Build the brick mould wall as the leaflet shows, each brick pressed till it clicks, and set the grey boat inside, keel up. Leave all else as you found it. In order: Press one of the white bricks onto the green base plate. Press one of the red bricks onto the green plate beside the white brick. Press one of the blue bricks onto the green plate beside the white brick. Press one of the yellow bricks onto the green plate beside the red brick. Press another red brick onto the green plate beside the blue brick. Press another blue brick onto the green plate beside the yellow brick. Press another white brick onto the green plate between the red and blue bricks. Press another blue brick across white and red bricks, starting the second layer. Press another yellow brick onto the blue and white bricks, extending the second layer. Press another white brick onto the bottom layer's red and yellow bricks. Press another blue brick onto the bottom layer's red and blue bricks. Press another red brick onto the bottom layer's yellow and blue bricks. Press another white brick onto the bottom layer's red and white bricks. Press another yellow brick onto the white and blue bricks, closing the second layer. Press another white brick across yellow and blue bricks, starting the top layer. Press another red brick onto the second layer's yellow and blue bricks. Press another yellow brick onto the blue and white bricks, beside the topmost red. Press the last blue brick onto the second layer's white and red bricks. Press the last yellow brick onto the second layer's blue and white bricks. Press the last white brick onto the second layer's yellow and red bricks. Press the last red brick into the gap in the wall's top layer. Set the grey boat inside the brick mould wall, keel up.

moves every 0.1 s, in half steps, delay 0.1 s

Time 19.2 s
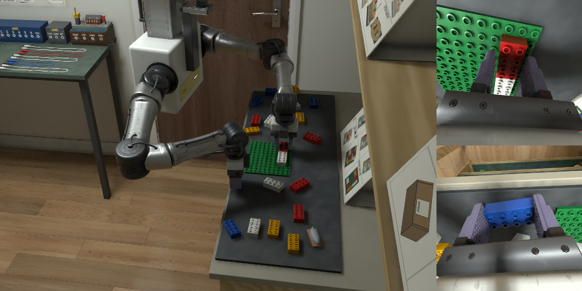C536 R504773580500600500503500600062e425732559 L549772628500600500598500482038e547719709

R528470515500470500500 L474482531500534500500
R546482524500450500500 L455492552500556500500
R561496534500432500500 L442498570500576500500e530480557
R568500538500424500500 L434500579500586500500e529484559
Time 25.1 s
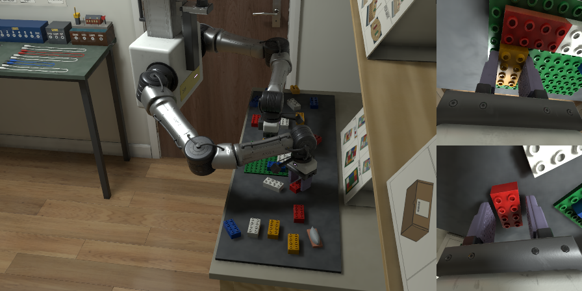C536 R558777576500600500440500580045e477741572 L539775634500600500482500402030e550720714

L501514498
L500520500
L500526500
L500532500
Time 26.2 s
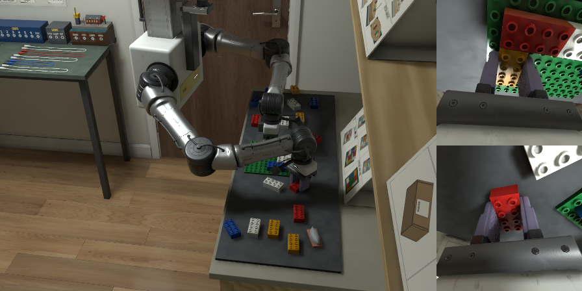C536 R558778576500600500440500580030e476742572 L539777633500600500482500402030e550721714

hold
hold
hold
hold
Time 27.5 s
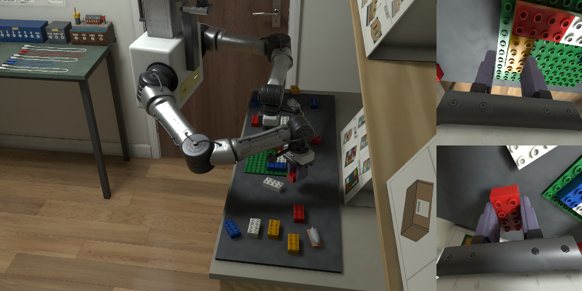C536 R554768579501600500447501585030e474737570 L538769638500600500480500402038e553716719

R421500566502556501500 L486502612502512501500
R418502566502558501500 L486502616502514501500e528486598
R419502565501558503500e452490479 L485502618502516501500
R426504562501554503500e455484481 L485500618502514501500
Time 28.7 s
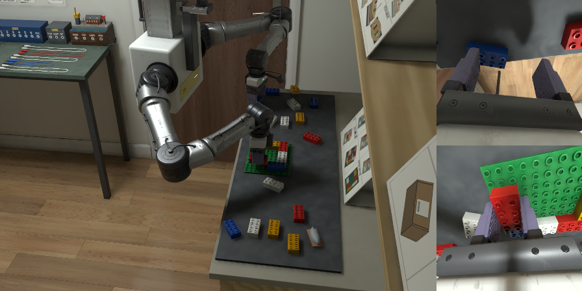C536 R525770603500600500518500598030e455739563 L530769711500600499451499413077e560713786

L498508525
L499506509
hold
L500502500
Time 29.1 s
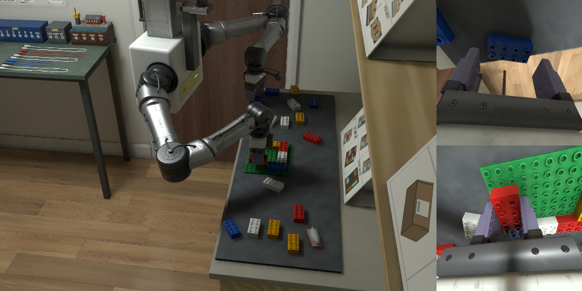C536 R525770603500600500518500598030e455739563 L529771718500600500448500414077e558715794

hold
hold
R499512502 L500514500
R496522502 L502528501
R497526501 L500532500
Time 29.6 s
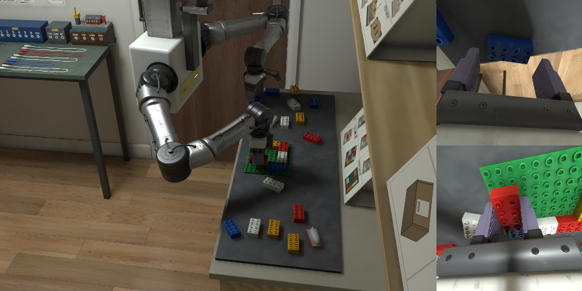C536 R525771604500600500518500598030e455740563 L529772718500600500448500414077e558716794

R502522501 L500526500500500500476
R503518499 L500520500
R502512501 L500512500
R500514500 L500504500
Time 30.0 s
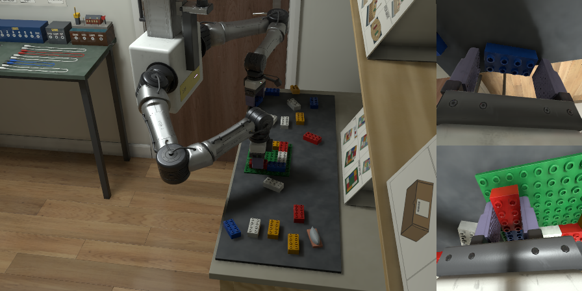C536 R525776604500600500518500598030e455742563 L529778718500600500448500414077e558720794

R500520500
R500526500
R500530500
R500528500
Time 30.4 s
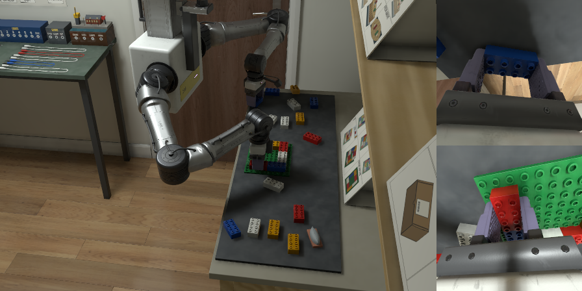C536 R525777604500600500518500598030e454742563 L529778718500600500448500414063e559720794

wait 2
R500516500
R500506500500502500510
R500502500500502500508
hold
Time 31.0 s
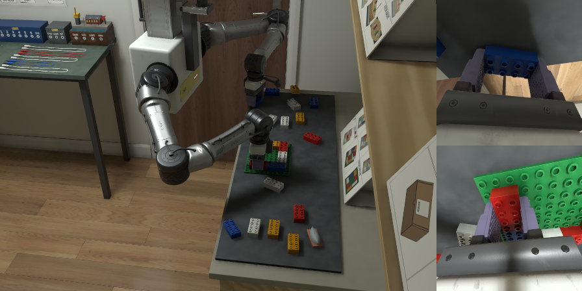C536 R525777604500600500518500598030e454742563 L529778718500600500448500414062e559720794

hold
hold
hold
hold
R500492500 L500490500
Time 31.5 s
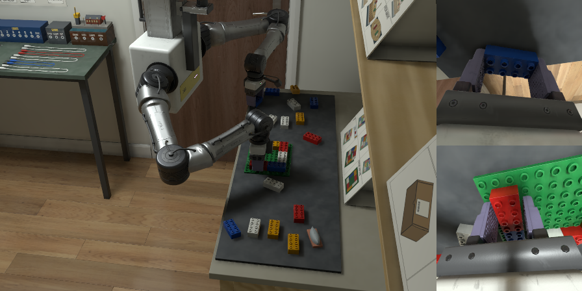C536 R525777604500600500519500598038e454742563 L529778718500600500448500414062e559720794

R500482500 L500478500e499480502
R500470500500498500500e504486498 L501466498e498470499
R499466494500496500506 L500460496500498500500
R497472475500486500500 L499462478500496500500
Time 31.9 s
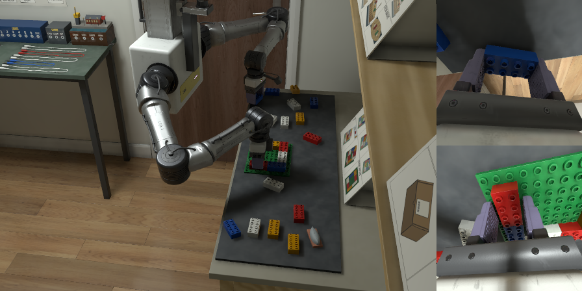C536 R525773604500600500518500598038e455741563 L529774718500600500448500414062e558717794

R495484452499474502500 L498472454500494500500
R492490419499456502500 L495484421500492500500
R489496394500440500500 L496494398500488500500
R486500380500432500500 L494500385500486500500e518492377
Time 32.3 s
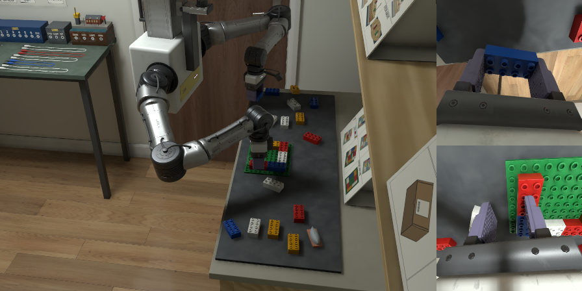C536 R524769594500600500498500600044e450737561 L529767709500600500452500412062e561712783

R485502377500428500500 L495502381498486499500
R487500378498428499500 L496500382498486499500
R488500377498428499500 L495500381500486500500
R487500374498428499500 L495500381498486499500
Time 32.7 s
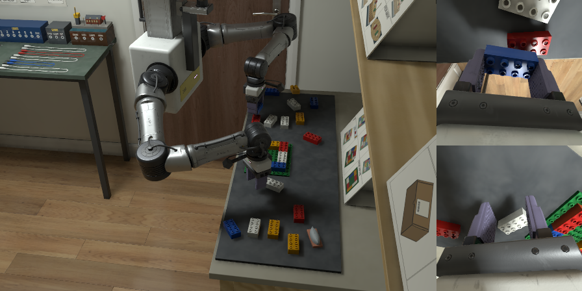C536 R521769567500600500448499586044e440734559 L527767684500600501462501408062e563712756

R487500374500426500500 L495502381498486499500
R487502381500430500500 L496502382498486499500e472502395
R488502391498436499500 L496500382498486499500e465500398
R491504416498450499500 L497500385498486499500e461504404
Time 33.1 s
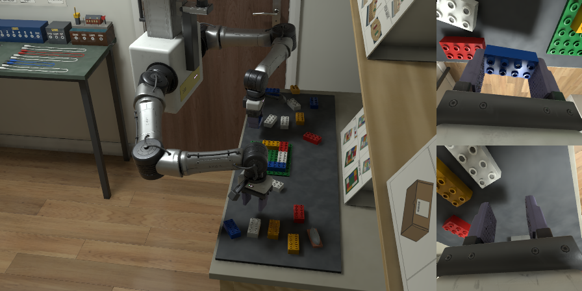C536 R518769541500600501412499547044e439733559 L526768658500600501472501404062e558713732

R495508445498466499500 L498504395498486499500e458508412
R500510474498482499500 L498508421498490499500
R501508491 L500512448498494499500
L502512475
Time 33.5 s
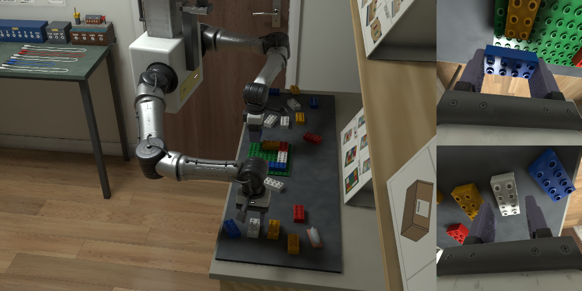C536 R516770527500600501402500521044e441732559 L524768636500600501481501402062e550714713

L503508492
hold
hold
hold
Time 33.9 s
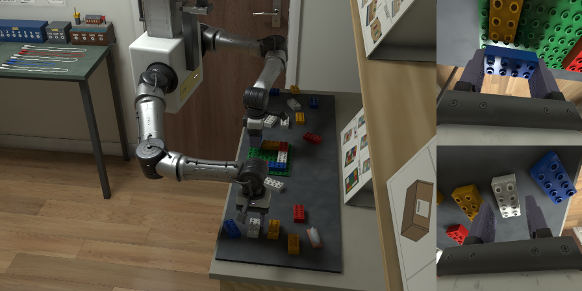C536 R516771527500600500402500521044e441732559 L524770632500600500482500402062e548715710

R503514499 L500512500
R503528499 L501522498
R502532501 L501526498
R500526500500498500477 L503524499
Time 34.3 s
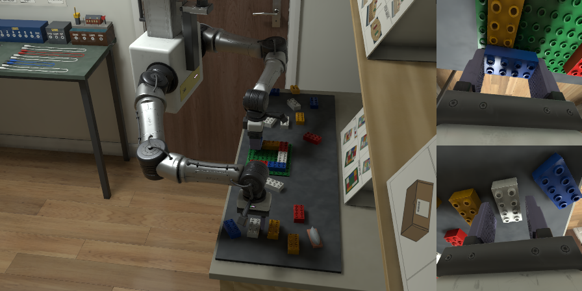C536 R516775527500600500402500521044e441733559 L525773632500600500482500402062e548717710

R501520498 L503518499
R501512498500500500500 L502512501
R500506500 L500514500
L500520500
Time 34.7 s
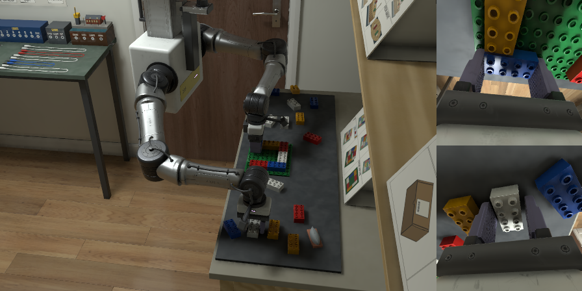C536 R516778527500600500402500521038e441735560 L525776632500600500482500402062e548719710

L500528500
L500530500
L500528500
hold
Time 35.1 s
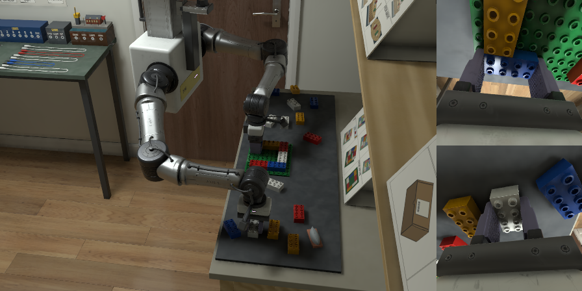C536 R517778527500600500402500521030e441735560 L525777632500600500482500402062e548719710

hold
hold
hold
R496500502
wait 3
L500516500
L500506500500500500510
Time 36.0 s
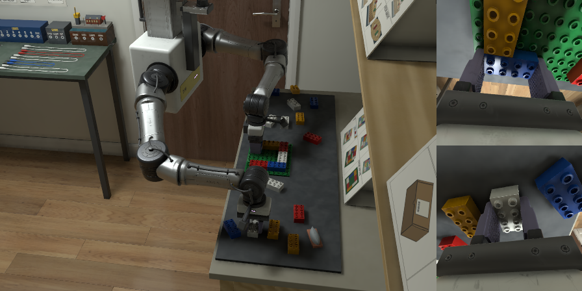C536 R516778527500600500402500521030e441735559 L525777632500600500482500402062e548719709

L500504500500500500508
hold
hold
hold
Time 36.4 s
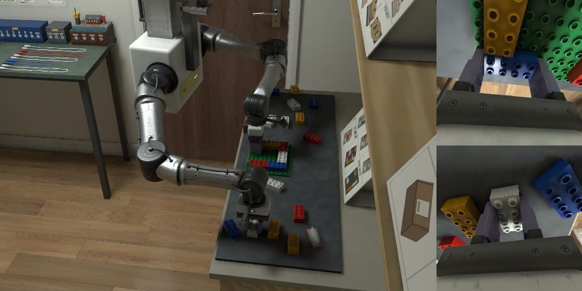C536 R516778527500600500402500521030e441735559 L525777632500600500482500402068e548719710

hold
R500498500 L500498500
R500490500 L500490500
R500478500 L502482501
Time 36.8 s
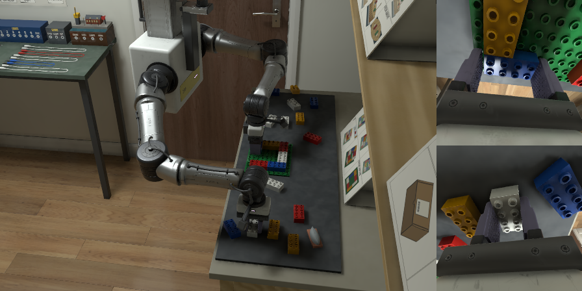C536 R516778527500600500402500521030e441735559 L525777632500600500482500402070e548720709

R500466500 L502472501
R500458504 L501468506500500500475
R502462523e495482497 L506472525
R503470547 L510482549
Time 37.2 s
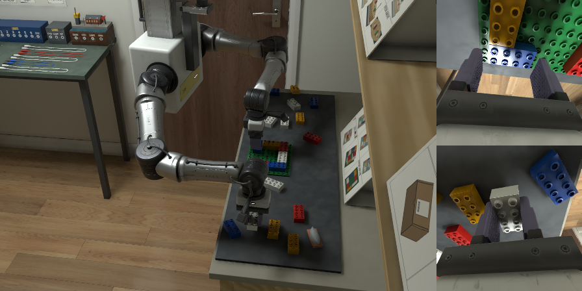C536 R516770528500600500402500521030e441733559 L525771633500600500482500402070e548716710

R506484580 L517492582
R508496604 L524498608
R509502617502498501500 L529502622
R508502623 L529502627
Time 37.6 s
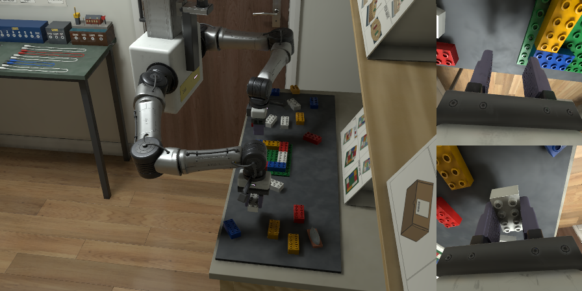C536 R518767546500600499402500521030e438731559 L530769652501600500482500402045e556714725

R508502626 L528500629e530492625
R509502624 L528500629e521492629
R509502624502498501500 L529502627e511494630
R509502624 L528502629
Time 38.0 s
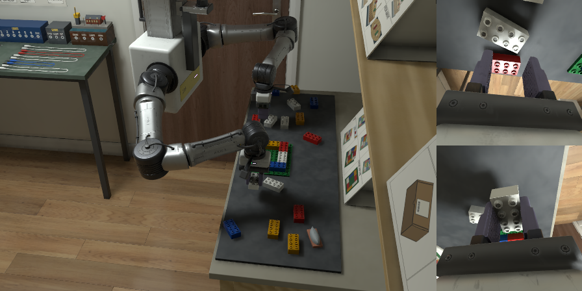C536 R520767573500600500402500520030e439733559 L536769679501600499482499402045e563713752

R511502625 L528500629
R509502624 L529500630
R510502620500498500500e561514515 L530502628
R508504611e567508518 L529502627
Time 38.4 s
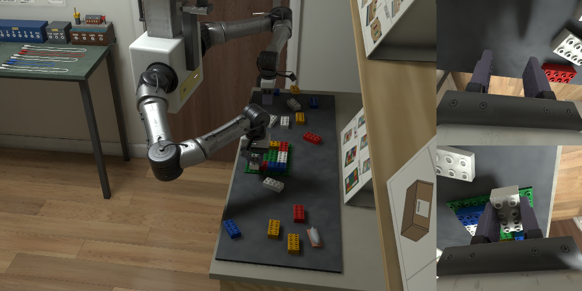C536 R522767599500600500402500519030e449736561 L542769707500600499482499402045e561713782

R506506584e553512517 L526502623e444504630
R503510556 L524502612e439506615
R502510527 L518504584e448508586
R502510508 L511510557e462506556
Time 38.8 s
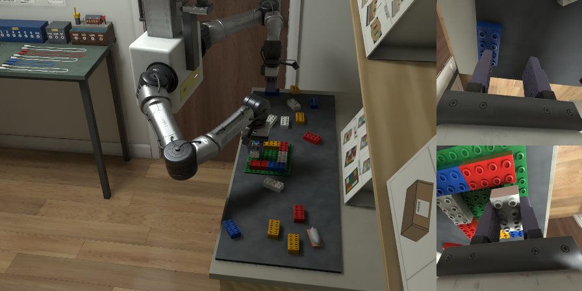C536 R523769616500600499402500518030e460738564 L548769732500600500482500402045e550714811

L507510526e482502524
L505506508e496506507
Le501506498
hold
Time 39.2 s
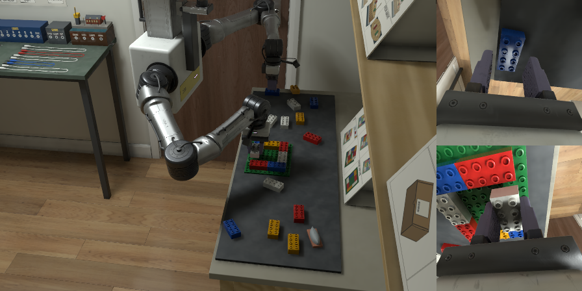C536 R523770616500600500402500518030e461739565 L549771737500600500482500402045e545716819

hold
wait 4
R503500499
hold
hold
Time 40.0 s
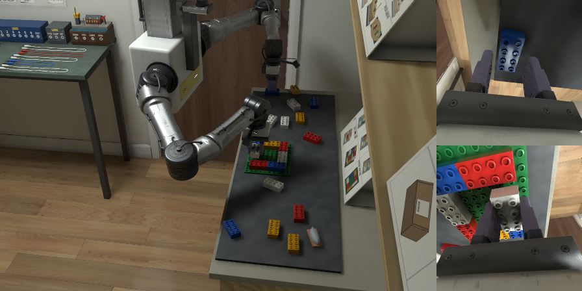C536 R523770616500600500402500518030e461739565 L550771737500600500482500402045e545716818

hold
R498508499492500502500 L500514500
R498514499483500504500e515490502 L500528500
R500512504487500501500e515486502 L499532502
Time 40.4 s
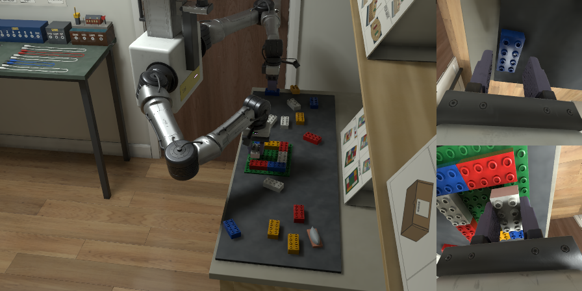C536 R523770616499600497402500518030e462739565 L550772737500600500482500402045e545717818

R501506506e507488500 L500526500500500500476
R501506503503500499500 L500520500
R500510500508500498500 L500512500
R498512499511500497500
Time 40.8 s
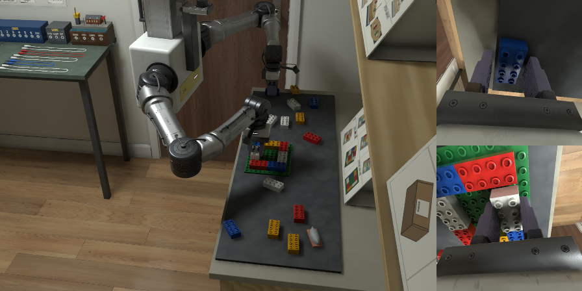C536 R523772616499600492402500518030e464737565 L550778737500600500482500402045e546720818

R498514499513500499500
R501512498
R501512498503500499500
R500516500
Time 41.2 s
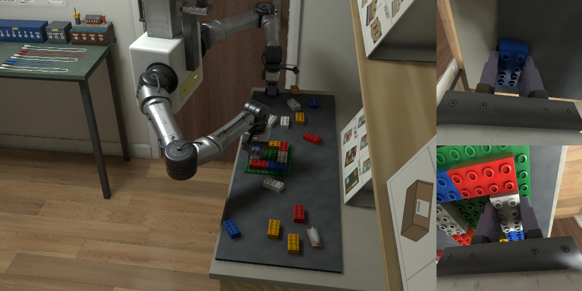C536 R523775616500600500402500518030e461739564 L549778737500600500482500402030e546720818

R498520499
R498526499
R498530499
R498528499
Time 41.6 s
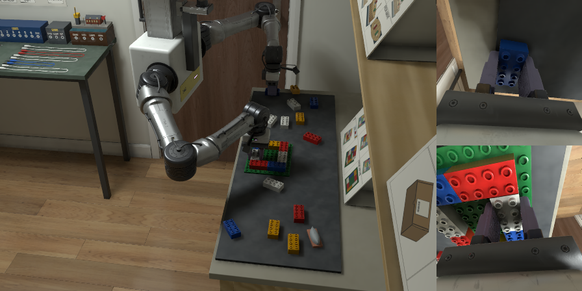C536 R523777616501600501402501518030e460739564 L550778737500600500482500402030e546720818

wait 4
L498500503
hold
hold
hold
R498514499
R498504499499500502510
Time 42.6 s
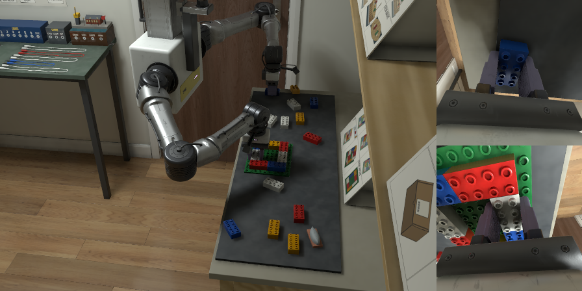C536 R523777616501600500402500518030e460740564 L550778737500600500482500402030e545720818

R498502499499500502508
hold
hold
R500498500 L500498500
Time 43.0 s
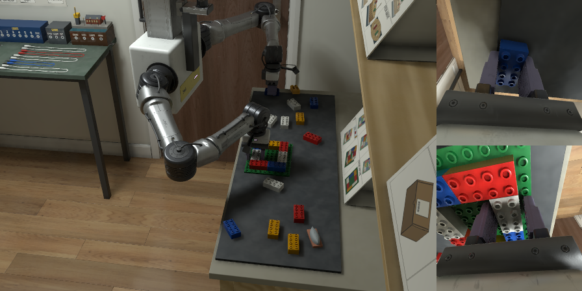C536 R523777616500600500402500518040e460740564 L549778738500600500482500402030e545720818

R502490501 L500490500
R500482500 L500478500
R501472498 L500466500500498500500
R502468494500500500507 L499458494e501476498
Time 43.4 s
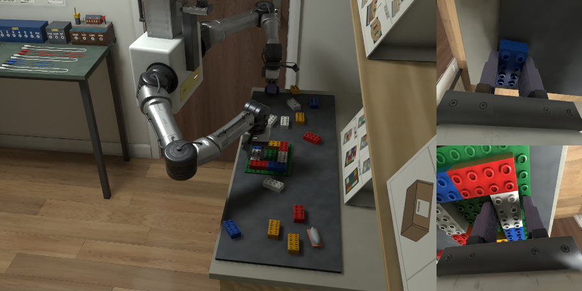C536 R523774616500600500402500518038e460739564 L549775738500600500482500402030e545719819

R503472476 L500460474500490500500e516474475
R504482453 L502468452500482500500e531476451
R508490420 L501482420500470500500e548484424
R511496393 L500494396500460500500e558486397
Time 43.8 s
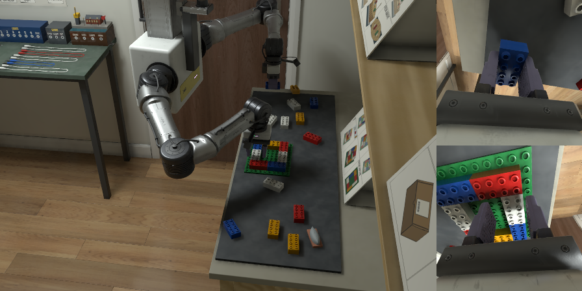C536 R524769609500600500402500518045e458736563 L549767730500600500492500400030e548714814

R510500379 L500500380500456500500e557492375
R511502374 L501502375500454500500e548492372
R513502374 L499502374497452501500e535492369
R513500374 L501500375498452499500
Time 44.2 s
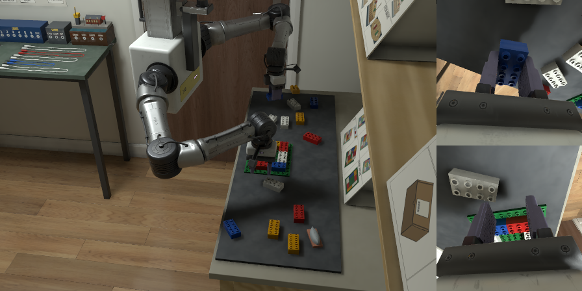C536 R526769583499600500402499518045e449733560 L549767705500600501526501403030e560711788

R513500374 L501500375498452499500
R512500373 L501500375498452499500
R512500375 L501500375498452499500
R513502378 L501500375498452499500
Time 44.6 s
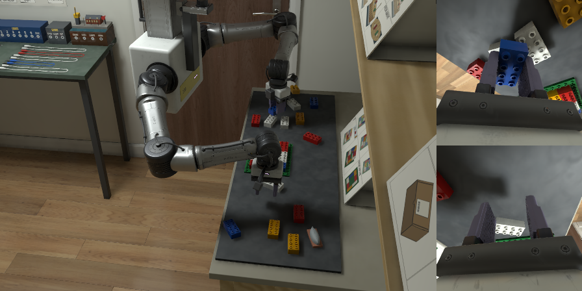C536 R528769555499600501402499518045e447732560 L549767677500600501559501419030e563711760

R514502381 L501500375498452499500
R513502390e543488511 L502500376498454499500e471498385
R508506415 L502502376498452499500
R506506445 L502500376498452499500
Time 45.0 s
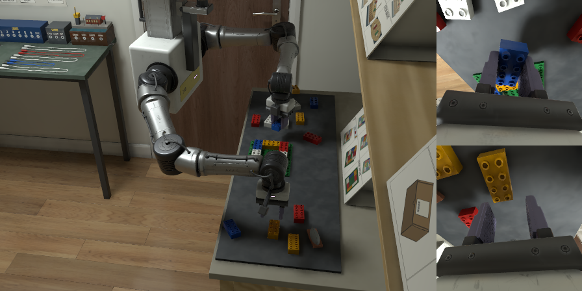C536 R530769533500600501402499518045e454731562 L548767653500600501581501441030e559711734

R505508473 L500500380498454499500
R504508490 L503500391498458499500
L503504417498468499500
L504506446499478497500
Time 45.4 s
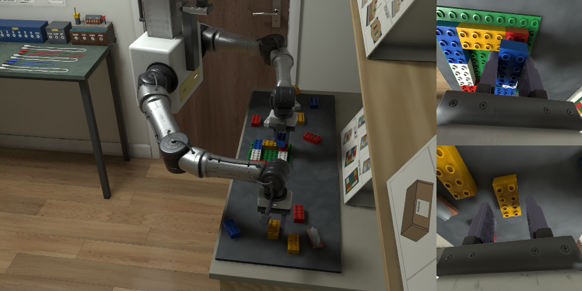C536 R531771525500600500402500518045e459730563 L548767625499600501597501475030e547714709

L504504474
L504504490498496499500
hold
hold
